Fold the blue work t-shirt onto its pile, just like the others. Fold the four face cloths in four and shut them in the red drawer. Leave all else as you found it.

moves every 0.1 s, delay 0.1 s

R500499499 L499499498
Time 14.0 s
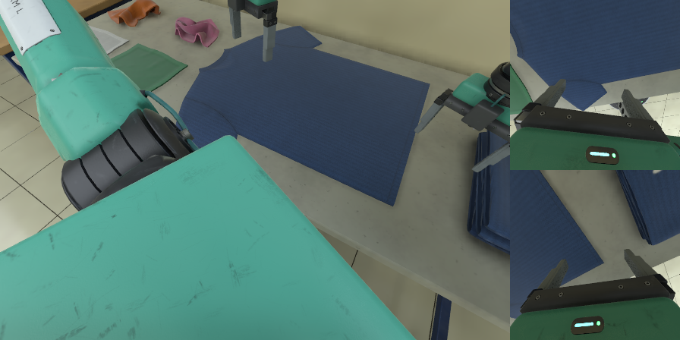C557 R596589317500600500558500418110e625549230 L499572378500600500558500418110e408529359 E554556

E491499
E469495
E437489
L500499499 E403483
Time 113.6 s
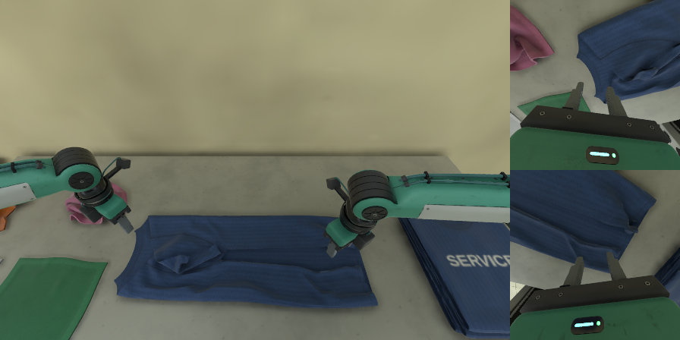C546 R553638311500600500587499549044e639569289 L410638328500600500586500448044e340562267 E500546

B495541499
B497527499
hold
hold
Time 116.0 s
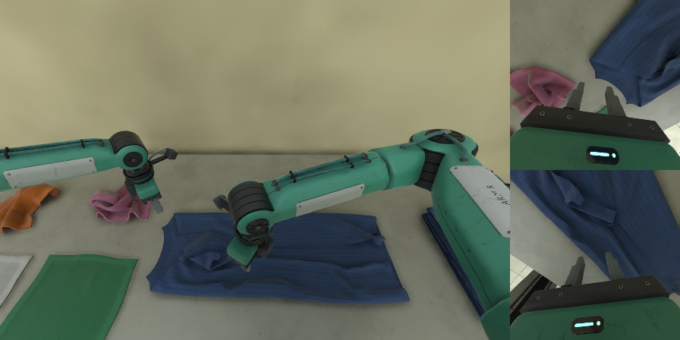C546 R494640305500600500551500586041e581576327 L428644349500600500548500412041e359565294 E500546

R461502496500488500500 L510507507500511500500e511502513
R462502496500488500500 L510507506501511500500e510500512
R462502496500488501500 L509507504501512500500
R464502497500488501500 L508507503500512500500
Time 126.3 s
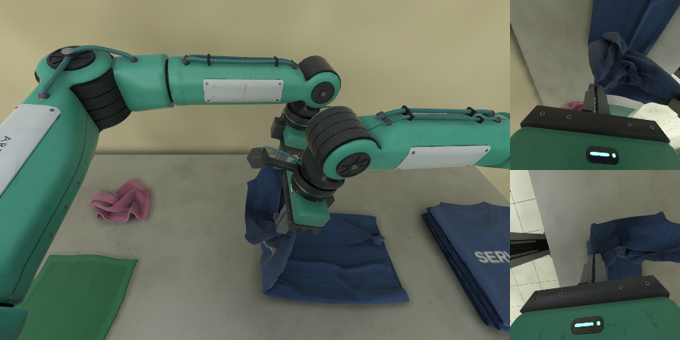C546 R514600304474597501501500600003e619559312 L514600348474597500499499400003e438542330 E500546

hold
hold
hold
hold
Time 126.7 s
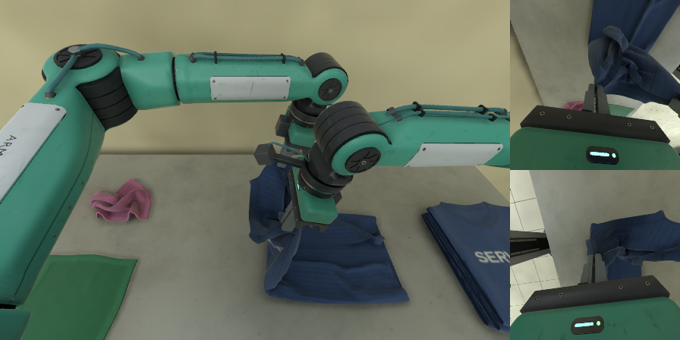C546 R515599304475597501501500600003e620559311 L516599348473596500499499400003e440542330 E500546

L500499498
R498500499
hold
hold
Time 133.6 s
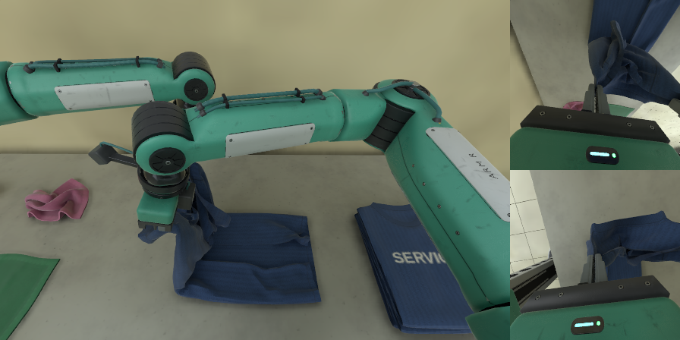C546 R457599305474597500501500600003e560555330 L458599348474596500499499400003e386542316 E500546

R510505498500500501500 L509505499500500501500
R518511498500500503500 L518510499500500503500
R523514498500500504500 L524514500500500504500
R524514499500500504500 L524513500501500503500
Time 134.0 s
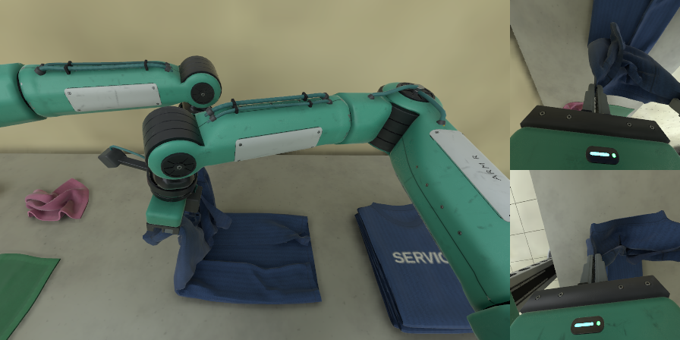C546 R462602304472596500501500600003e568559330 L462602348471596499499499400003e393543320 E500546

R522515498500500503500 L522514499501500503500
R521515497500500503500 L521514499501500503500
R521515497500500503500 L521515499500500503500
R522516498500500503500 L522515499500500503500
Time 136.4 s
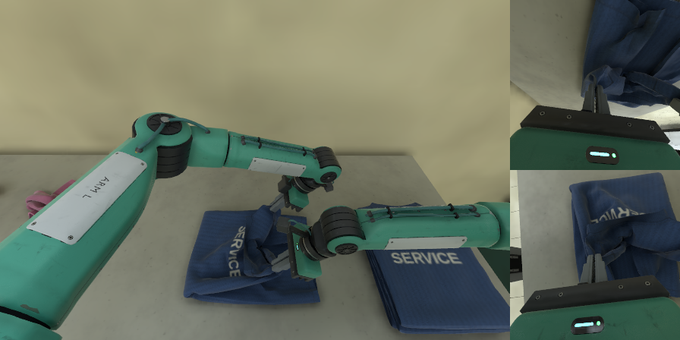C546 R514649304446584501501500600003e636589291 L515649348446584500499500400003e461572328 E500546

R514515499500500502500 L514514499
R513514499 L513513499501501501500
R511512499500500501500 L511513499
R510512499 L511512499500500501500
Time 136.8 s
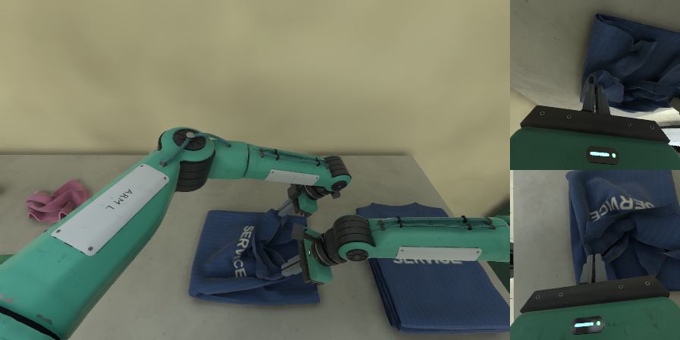C546 R520655304443582501501500600003e640589285 L521655348443582501499500400003e469577324 E500546

R510511499500500501500 L510511499
R510510499 L509510499500500501500
R508509499501500501500 L508509499
R506508498 L506507499501500501500
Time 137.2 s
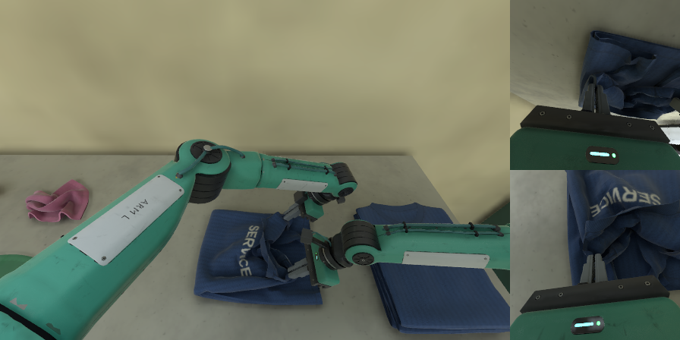C546 R525660304442582500501500600003e642589281 L525660348442581500499500400003e476582321 E500546

R504505499500500501500 L503504498
L501501499
hold
L499499499
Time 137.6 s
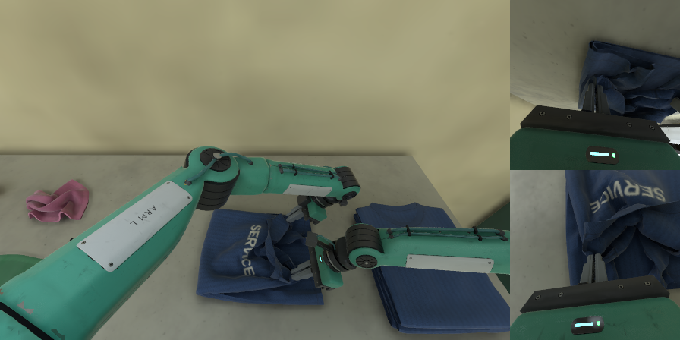C546 R526662304441581501501500600003e643589279 L527662348441581501499500400003e478583320 E500546

hold
hold
R498499499
L498499500
R498499499
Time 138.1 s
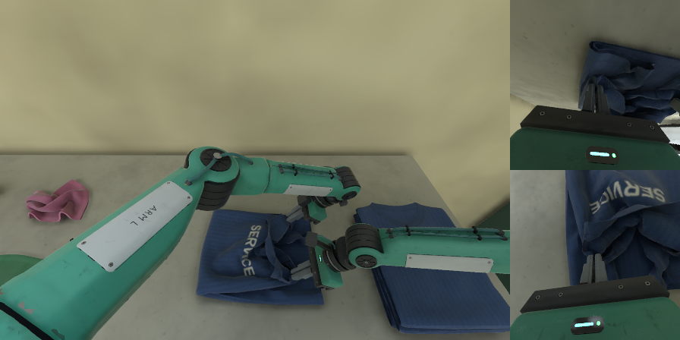C546 R526662304441581501501500600003e643589280 L527662348441581501499500400003e477583320 E500546

hold
hold
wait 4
R500499496 L500499501
R502499492 L500499502
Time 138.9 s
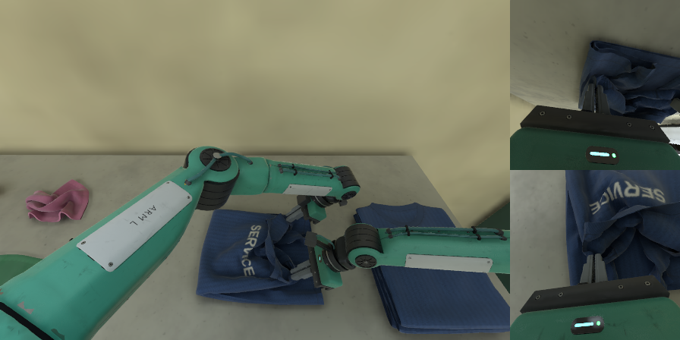C546 R526662303441581501501500600003e643589279 L527662349441581501499500400003e478583320 E500546

R503499490 L500499503
R502499491 L500498503
R502499491 L499498503
R502499491 L499499503
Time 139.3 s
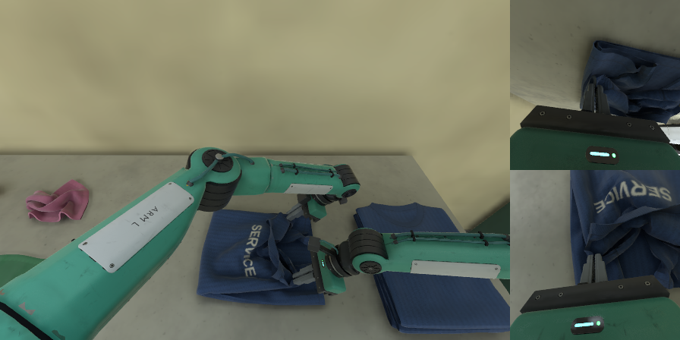C546 R527662300441581501501500600003e645589277 L527662350441581501499500400003e478583319 E500546

R502499491 L499499503
R502499491 L500499503
R502499491 L500498503
R502499491 L500498503
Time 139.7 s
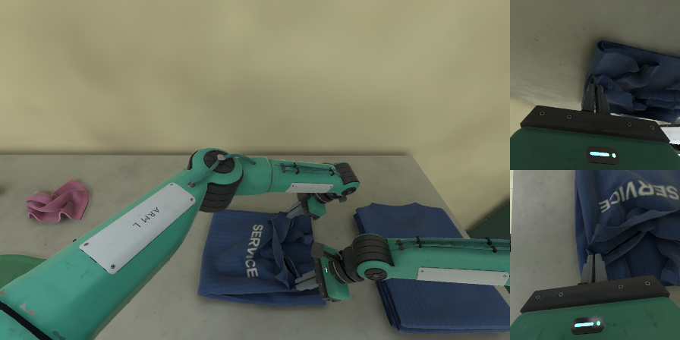C546 R528662296441581501501500600003e646589274 L527662352441581501499500400003e479583319 E500546

R501499494
hold
hold
hold
hold
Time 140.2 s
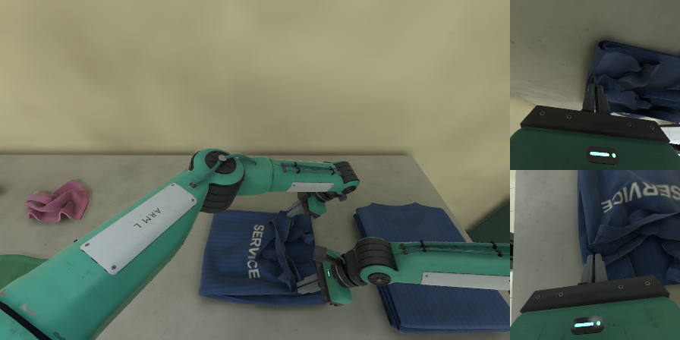C546 R529662295441581501501500600003e647589274 L527662353441581501499500400003e480583319 E500546

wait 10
R499499499500500500510 L499499499500500500510
R502500498500500500507 L501500498500500500507
R504501498500500500520 L504501498500500500510
R505500497500500499500 L505501497500500499500e504507496
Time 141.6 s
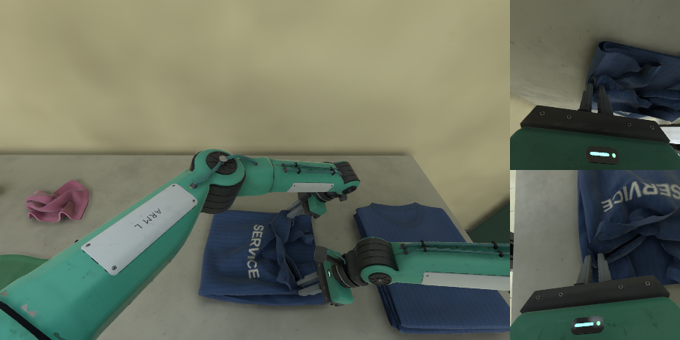C546 R530662295441581500501500600010e647588273 L528662353441581501499500400016e481583318 E500546

R505499498500500498525 L505500497500500498519
R504499498500500497500 L503499498500500497500
R503499498500500497513 L504498499500500497513
R504500497500500497500 L503499498500500497500
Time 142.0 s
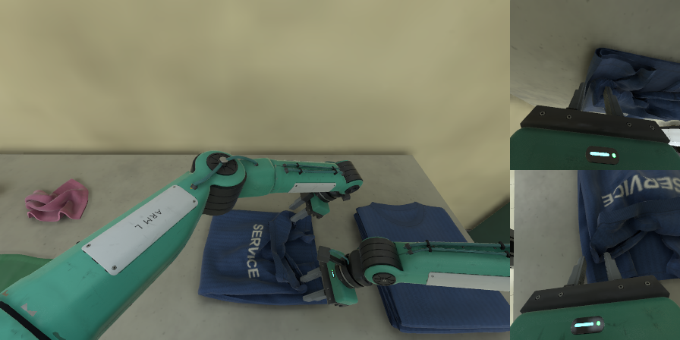C546 R532661294444583500501500600048e648587272 L530662352444583500499500400048e481584318 E500546

R504499498500500497500 L504499497500500497500
R504494499500500495500 L504494498500500495500
R504489500500500493500e499492508 L505489498500500493500
R505483501500500491500 L504482498500500491500
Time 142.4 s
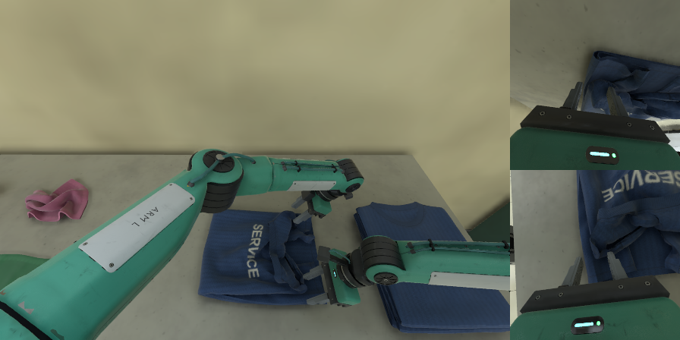C546 R534659294449586500501500600048e648585273 L532660352450586500499500400048e478582320 E500546

R505479502501500491500 L504478497500500491500
R504478501501500491500 L504478497500500491500
R503481501500500491500 L503481497500500491500
R500487502500500492500 L499486498500500492500
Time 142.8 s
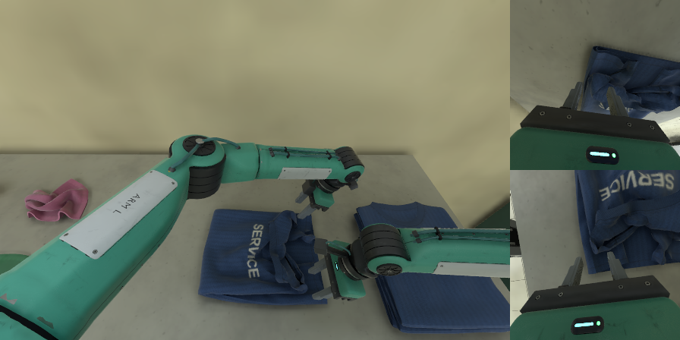C546 R537651295461592501501500600048e647581277 L535651351461592501499500400048e470577324 E500546

R496491502500500494500 L496491500500500494500
R492493502500500494500 L493493500500500495500e485495505
R490493501500500494500 L491493499500500495500e484493506
R487494501500500495500 L487493499500499494500e479496507
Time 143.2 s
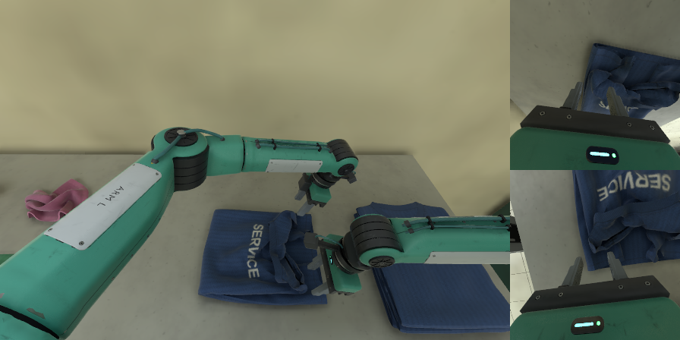C546 R534648296469595500501500600048e642581285 L532648351469595501499500400048e462575327 E500546

R483494501500500495500 L484494498499499495500
R480494501500500495500 L481494499500500495500
R477495501500500494500 L479494499500500495500
R475496501500500494500 L475495499500500494500
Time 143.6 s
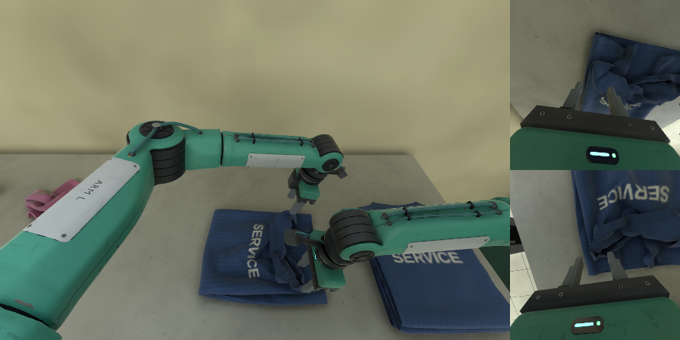C546 R527646297476597500501500600048e632583297 L525646351476597500499500400048e450574330 E500546

R471495502500500495500e462503533 L473495499500500494500
R468495501500500495500e459501533 L469495500500500495500
R466496501500500495500e454501532 L467495500500500495500
R463497501500500495500 L464496500500500495500
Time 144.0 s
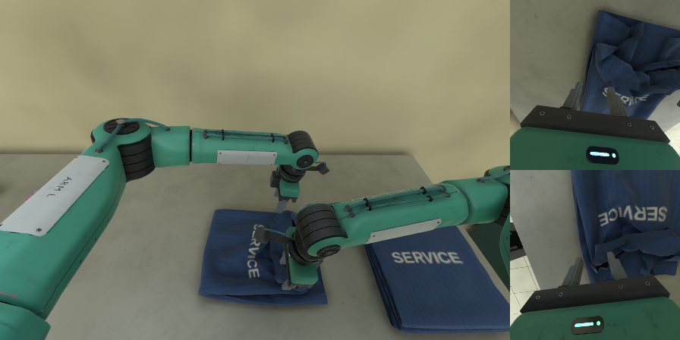C546 R515644298484599500501500600048e614584311 L514644351484599501499500400048e433573331 E500546

R460497502500500495500 L462497499499500495500e456499496
R457497501500500495500 L459497500499500495500e453498493
R455497501501500495500 L457498500500500495500e450498490
R453497501501500494500 L454498500500500495500e449499487
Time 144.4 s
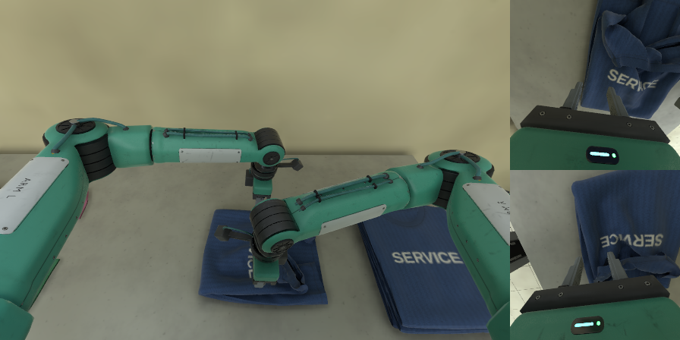C546 R497643299491600500501500600048e591586322 L497644351492600500499500400048e414572328 E500546

R450498502500500495500 L452498499500500495500e447500483
R447498502500500495500 L449498500500500495500e446500479
R450499501500500495500 L452499500500500495500e452500478
R468499500 L469499500
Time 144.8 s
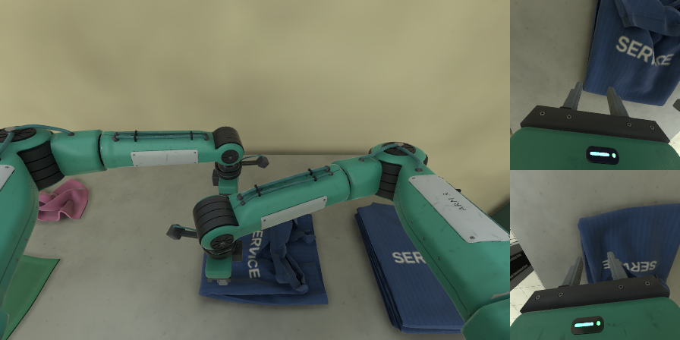C546 R479643300499600500501500600048e572585326 L479643352498600500499500400048e397572322 E500546

R488499499 L489499499
R502499500
hold
hold
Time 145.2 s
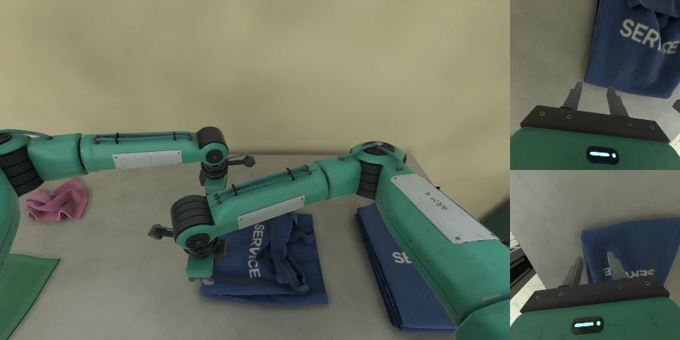C546 R474643300500600500501500600048e562585327 L474643352500600500499500400048e389572319 E500546

hold
R496510498501500500497 L497509498500500500497
R492520498501501500495 L496518497500501500495
R491523497 L496522496
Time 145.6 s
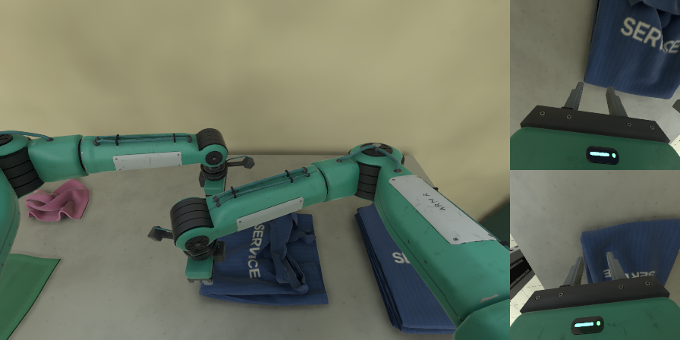C546 R472647300500600500502500600043e560588326 L473647351500600500498500400043e389574318 E500546

R492521498500501500497 L497520497500502499497
R495520498500502501500 L498519497
R497519498 L499518498
R499517498 L500517499
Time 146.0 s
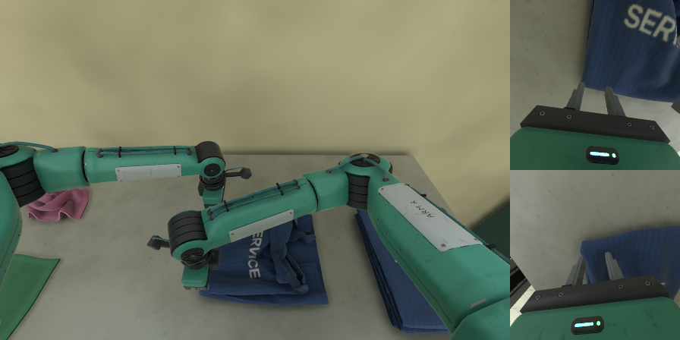C546 R469656300500600500504500600040e558593324 L472656351501600500497500400040e388578317 E500546

R500515499 L501516499
R501514499 L501515499e505504502
R501514499 L501513499e505504502
R501512500 L501511499
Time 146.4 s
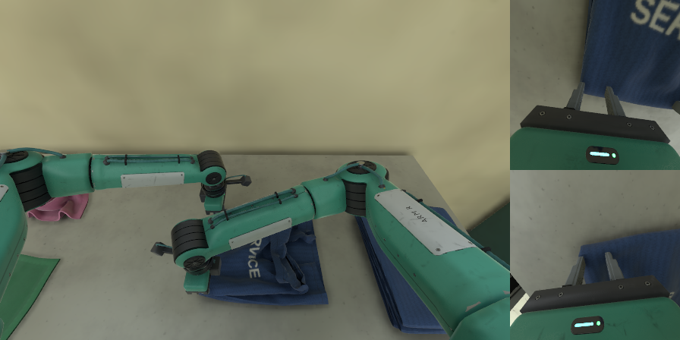C546 R469662300500600500504500600040e558596323 L472662351501600500496500400040e390580317 E500546

R501510499 L501510498500501500500
R501506499 L501505499
hold
hold
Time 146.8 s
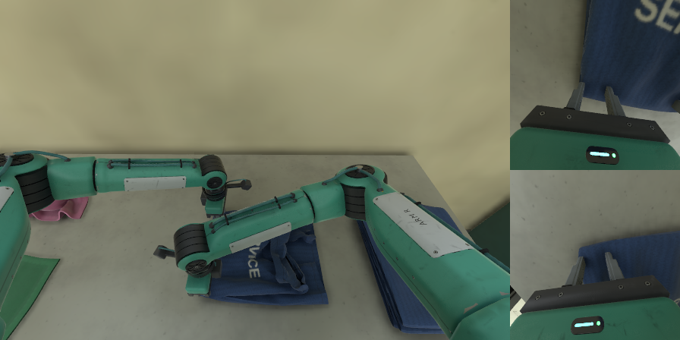C546 R469665300500600500504500600040e558598323 L472665351501600500496500400040e390582317 E500546

hold
hold
hold
R502500499 L502500499
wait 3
R501501499 L501500499
R501503499 L501503499
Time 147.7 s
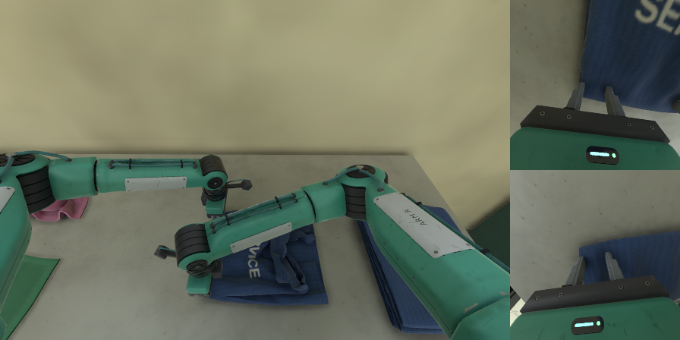C546 R469665300500600500504500600040e558598323 L472665351501600500496500400040e390582317 E500546

R501503500 L501505499
L501504499
L501503499
R501501499 L501503499
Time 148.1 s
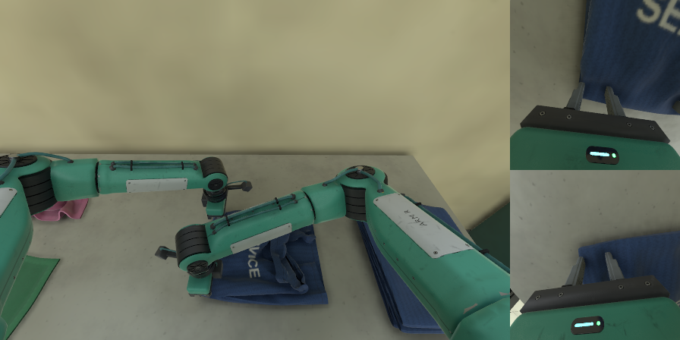C546 R469666300500600500504500600040e558598323 L472667351501600500496500400040e391583317 E500546

hold
hold
R501501500
R501502500 L501502499
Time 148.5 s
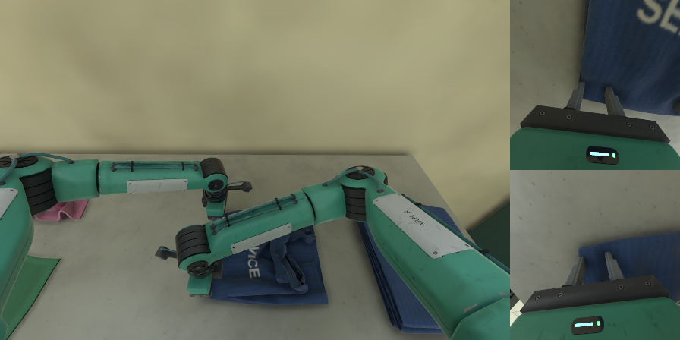C546 R469667300500600500504500600040e558599323 L472667351501600500496500400040e391584317 E500546

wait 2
R501501499
L501502499
R501502500501500500494 L501502499500500500494
hold
